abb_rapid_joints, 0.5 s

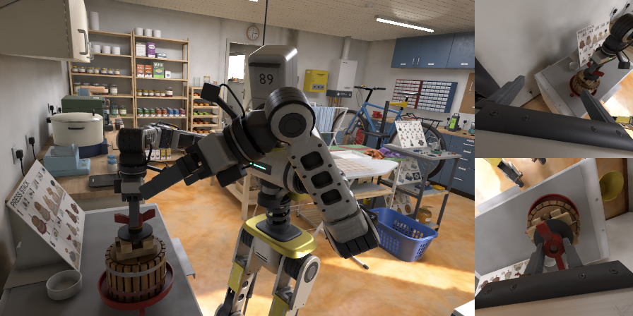R joints 102 12 -87 68 -81 99 -98, 514 -42 223, 1 0 -100, 43 90 0, 35. L joints 90 43 -34 71 -87 94 -34, 562 251 431, 49 -64 -60, -85 -49 -18, 110. Torso joints 463. Base. Camera 766 631 601, -64 -72 -28, -76 65 7
T_ROB_R: MoveAbsJ [102.5,12.5,-87.4,67.7,-80.9,99.2,-98.4], vmax, fine, tool0;
T_ROB_R: g_MoveTo 35.1;
T_ROB_L: MoveAbsJ [90.1,42.6,-33.6,71.1,-87.2,94.1,-34.2], vmax, fine, tool0;
T_ROB_L: g_MoveTo 110.0;
Set_torso [463.1];
Set_base [0.0,0.0,0.0];

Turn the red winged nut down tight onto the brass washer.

T_ROB_R: MoveAbsJ [104.3,13.1,-90.0,68.5,-78.2,97.2,-53.9], vmax, fine, tool0;
T_ROB_R: g_MoveTo 30.0;
T_ROB_L: MoveAbsJ [90.2,42.6,-33.6,71.2,-87.2,94.2,-34.1], vmax, fine, tool0;
Set_base [-0.1,0.0,0.0];
